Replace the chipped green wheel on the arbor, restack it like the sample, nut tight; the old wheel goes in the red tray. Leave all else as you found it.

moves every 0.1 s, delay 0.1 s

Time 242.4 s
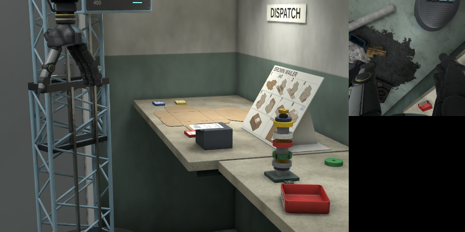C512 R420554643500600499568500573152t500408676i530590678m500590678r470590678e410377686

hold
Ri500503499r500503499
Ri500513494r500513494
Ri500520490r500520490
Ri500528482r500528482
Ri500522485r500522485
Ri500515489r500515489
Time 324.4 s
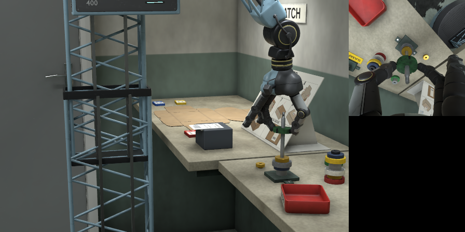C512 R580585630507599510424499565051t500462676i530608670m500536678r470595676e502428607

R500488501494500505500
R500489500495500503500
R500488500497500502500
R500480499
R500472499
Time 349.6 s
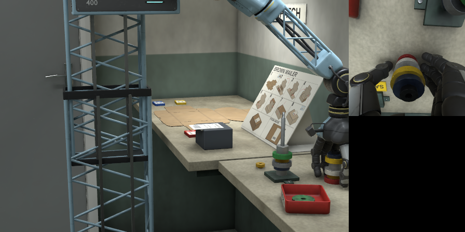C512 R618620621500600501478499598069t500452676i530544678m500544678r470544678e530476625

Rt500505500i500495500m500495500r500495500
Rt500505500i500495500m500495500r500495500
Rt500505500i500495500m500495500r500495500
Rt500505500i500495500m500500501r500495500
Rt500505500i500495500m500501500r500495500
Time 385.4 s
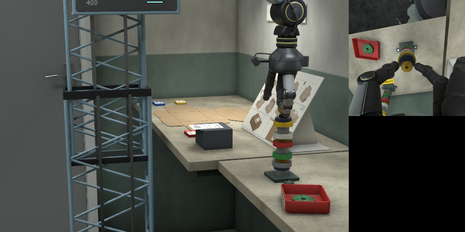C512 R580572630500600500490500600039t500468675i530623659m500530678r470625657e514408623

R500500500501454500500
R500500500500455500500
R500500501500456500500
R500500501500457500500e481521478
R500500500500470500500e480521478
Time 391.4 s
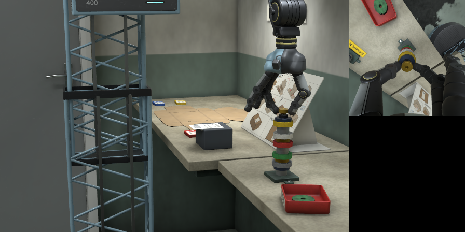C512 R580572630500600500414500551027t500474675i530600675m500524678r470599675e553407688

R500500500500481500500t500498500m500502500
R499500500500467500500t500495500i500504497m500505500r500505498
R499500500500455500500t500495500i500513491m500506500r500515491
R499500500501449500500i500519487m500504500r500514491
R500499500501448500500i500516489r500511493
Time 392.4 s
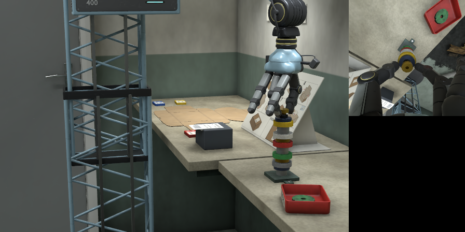C512 R580572630500600499447500415039t500468676i530624658m500530678r470624658e542400667

R500500500501448500500r500501499
R499500500501449500500r500502498
R499500500500449500500
R499500500500448500500i500502498
R500500500501448500500i500502498r500503497
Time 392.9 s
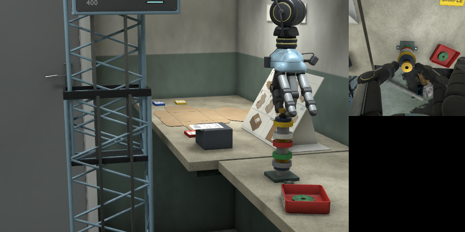C512 R580572631500600499541499409039t500468676i530623659m500530678r470623659e536399656

R500500500501448500500
R499500499501449500500
R499500500501449500500
R499499500501448500500i500503497
R500499500500448500500
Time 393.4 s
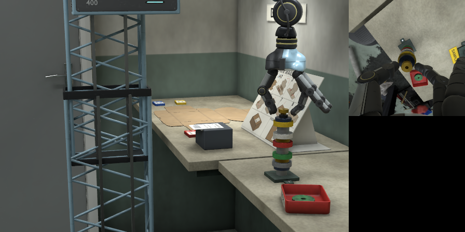C512 R580572631500600500596500473039t500468676i530623659m500530678r470623659e530400646

R500500499500448499500
R500500500501448500500
R499500500501449500500
R499500499500449500500
R500500500500448500500
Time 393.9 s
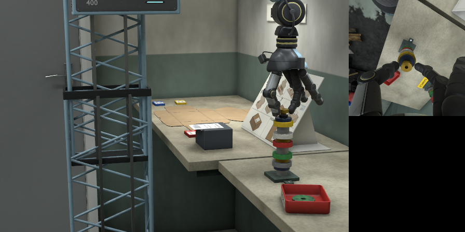C512 R580572630500600500576500565039t500468676i530622659m500530678r470623659e522402635

R501499501501449500500
R500500500501450500500
R499501499500451500500
R500500500500452500500e483513479
R500499501501453500500
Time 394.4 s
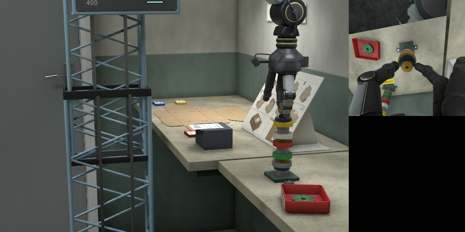C512 R580572630500600499482501598039t500468676i530622659m500530678r470623659e512410621

R500500500501454500500
R500500499500455499500
R500500501500456499500
R500500501500457500500e478525475
R499500500500470500500e477526475
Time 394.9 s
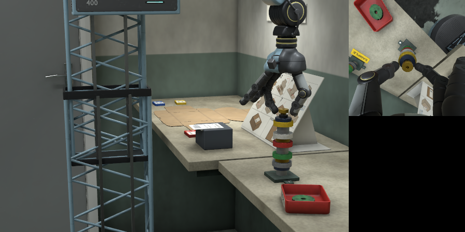C512 R580572631500600500418500558039t500468676i530622659m500530678r470623659e506415614

R499500498500487500500
hold
hold
hold
hold
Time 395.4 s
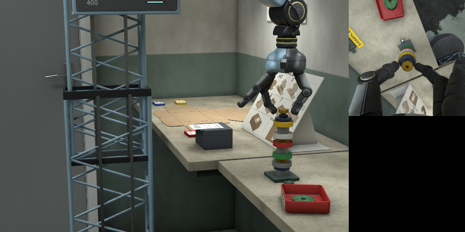C512 R580572631500600499405500533039t500468676i530622659m500530678r470623659e500421608

R499500499
R499500500
hold
R499500499
hold
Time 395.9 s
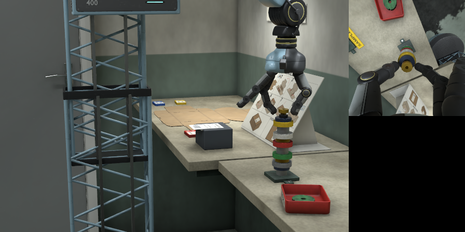C512 R580572630500600500406500533039t500468676i530622659m500530678r470623659e500421608

hold
Rt500502500i500502498m500498500r500502498
Rt500505500m500495500
Rt500509500m500492500
Rt500511500i500503497m500489500
Rt500504499i500503497m500494498
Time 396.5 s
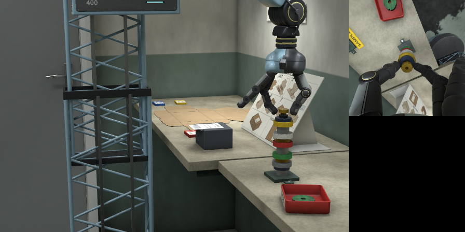C512 R580572630500600500406500533031t500472676i530621660m500526678r470622660e500421608

Rt500514495i500500499m500477491r500499500
Rt500525488i500497502m500461479r500496503
Rt500531485i500494505m500454474r500493505
R500499501500504500500i500494504r500494504
R500499501500514500500t500531485i500496503m500454474r500496502
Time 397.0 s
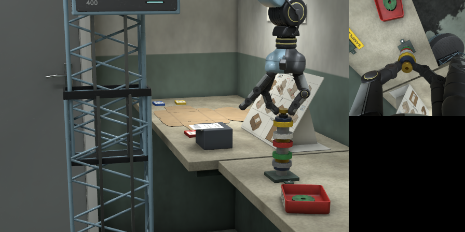C512 R579572630500600500406500533022t500476675i530614666m500522677r470614666e500421608

R500499501500525500500i500496503r500499500e507490508
R500499502500535500500i500494504r500502499e521475523
R500499502500542500500i500497502e527469531
R501499502500546499500
R501499501500547499500i500499500r500502498
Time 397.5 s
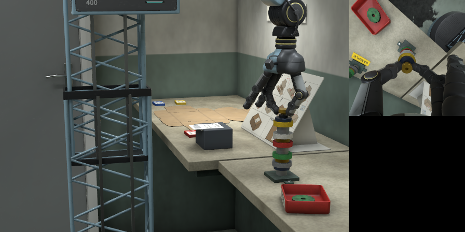C512 R579572630500600500440500580022t500476675i530607671m500521677r470607671e509411618

R502499500500548500500
R502499500499549500500i500497501
R502499500499549500500i500495503
R502499500500551500500i500494503r500505497
R502499499500552500500i500494503
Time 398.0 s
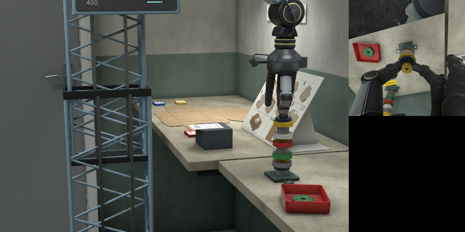C512 R579572631500600500525500597021t500477675i530603673m500521677r470602674e517405628

R502499498499553500500
R502499498499554500500i500496502
R502499497499555500500
R501499497499555501500
R500499497499555501500
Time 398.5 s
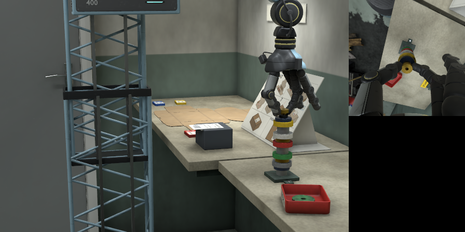C512 R579572631500600501591499542021t500477675i530597676m500521677r470607671e525401638

R500499496499555500500
R499499496499555500500
R498499496499555501500
R498499497500554501500
R497499497500554501500
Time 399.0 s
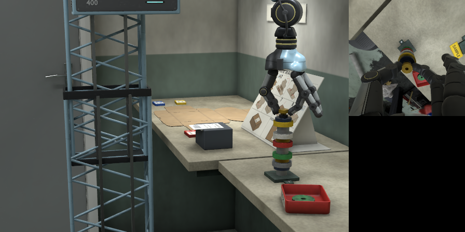C512 R580572631500600500578500437021t500477675i530596676m500521677r470608671e534399652

R496499497499555501500
R496499498499555501500
R496499498500555500500
R495499499500555500500
R495499499500555501500
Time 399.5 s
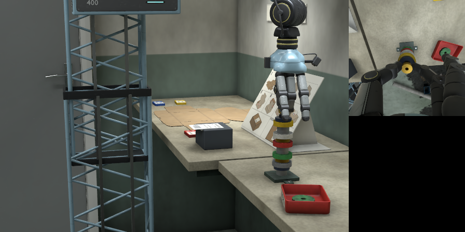C512 R581572630501600500488500401022t500477675i530596676m500521677r470608671e541400664

R495499500500550501500
R496499501500537501500
R496499501500525501500
R496499501500520500500
R496499502500519500500
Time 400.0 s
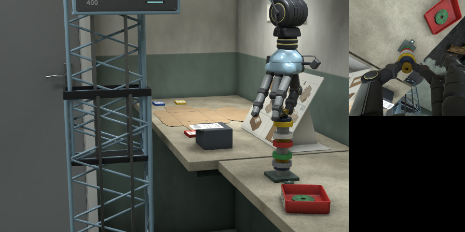C512 R580572630500600500429500430021t500477675i530596676m500521677r470608671e545401672

R496499502500519500500
R497499502500519500500
R497499502501518500500
R497499502501518501500
R497499503500519501500
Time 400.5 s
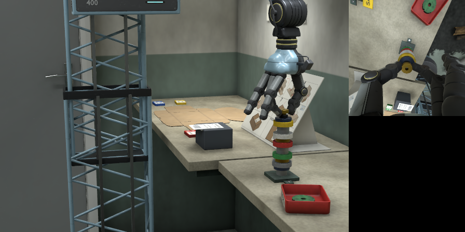C512 R580572630501600500409500459021t500477675i530596676m500521677r470608671e547402676

R497499503500519500500
R498499503500519500500
R498499503500519500500
R498499503500519500500
R498499503501519500500
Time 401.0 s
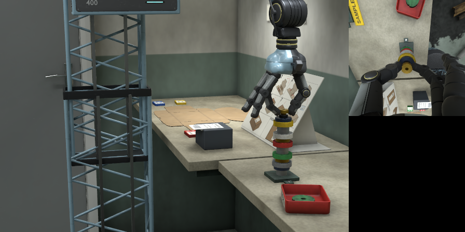C512 R580572629500600499400500492021t500477675i530596676m500521677r470608671e550404681

R499499503501519500500
R499499503500518500500
R499499504500514500500
R500499504500509500500
R500500500500498500500
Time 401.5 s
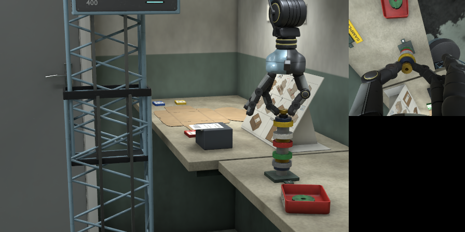C512 R580572629500600499403500523021t500477675i530596676m500521677r470608671e552406685

hold
hold
hold
hold
R500499502500504500500
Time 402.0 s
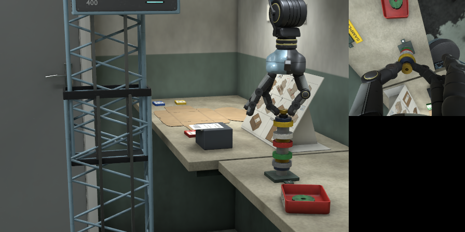C512 R580573629500600499402500521021t500477674i530596676m500521677r470608671e552406685

R500499501500508500500
R500499501500510500500
R500499502500510500500
R500499502500510499500
R500499502500510499500
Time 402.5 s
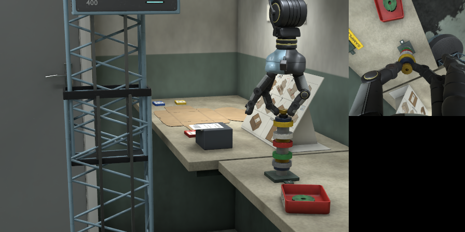C512 R579572629499600499406500534021t500477674i530596676m500521677r470608671e553407687

R501499503500508500500
R503499506501504500500i500499500m500459476
R504499507501502500500
R504499507501502500500
R504499508500502499500
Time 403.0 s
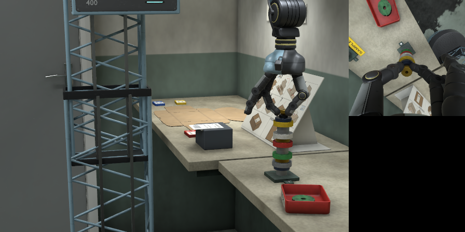C512 R578572627499600499410500543013t500481673i530595676m500517676r470608671e553408687

R504499508500502499500
hold
hold
R500500501500500500500
hold
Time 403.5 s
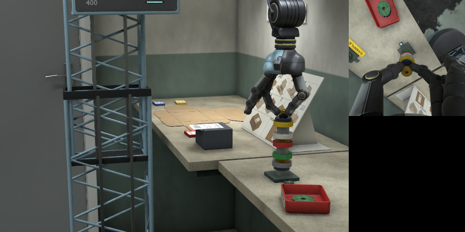C512 R578573627499600498411500545008t500483673i530595676m500514675r470608671e553408688

Rt500526487i500499500m500460476
Rt500521490m500470482
hold
Rt500520490i500502499m500471482r500501499
Rt500508496i500511495m500485492r500505496
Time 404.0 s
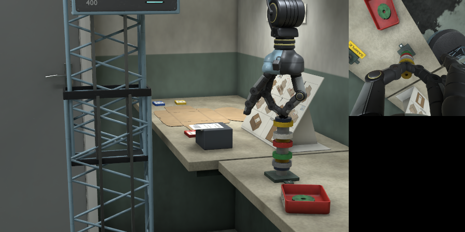C512 R577572625499600498411500546000t500489671i530594676m500506672r470608671e553408687

Rt500489502i500520489m500510503r500510492
Rt500478504i500523486m500525506r500520484
Rt500476504i500519487m500528506
Rt500479503i500513490m500525504
Rt500492501m500510501r500505496
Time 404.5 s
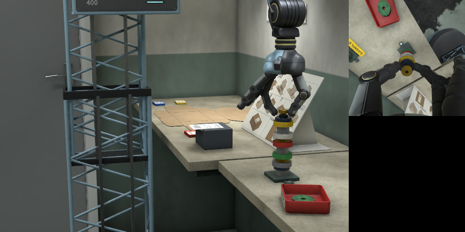C512 R579573628499600498411500545042t500467675i530621660m500532678r470622659e553408688

R498499498t500499500m500501500r500503497
Rt500503500m500496500
Rr500501499
hold
R500500500t500502500m500498499
R501500501500499500500
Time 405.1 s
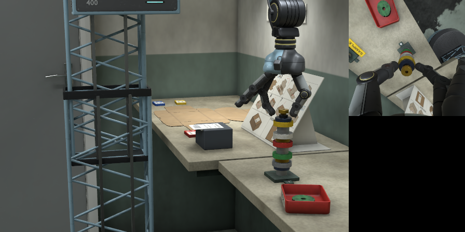C512 R578572627500600498411500545042t500467676i530624657m500532678r470625657e553408688

R502500505501494500500m500499500
R504499509501490500500
R502499507501488499500
R501499504501488499500
R500499501501488500500
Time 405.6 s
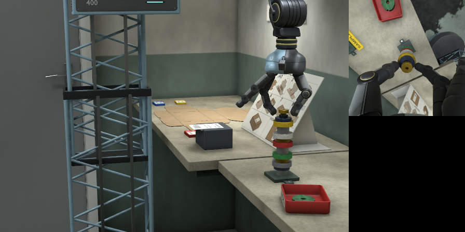C512 R580572630500600499406500534040t500468676i530624657m500530678r470625657e552406687

R500499501500490500500
R499499501500495500500
R499500501
hold
hold
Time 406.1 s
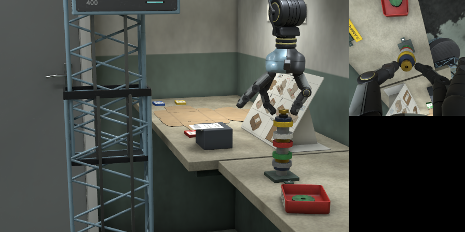C512 R580572631500600500402500521040t500468676i530624657m500530678r470625657e551405685

hold
hold
Rt500502500m500497500
Rt500505500m500494500
Rt500508500m500491500
Rt500511501m500489500
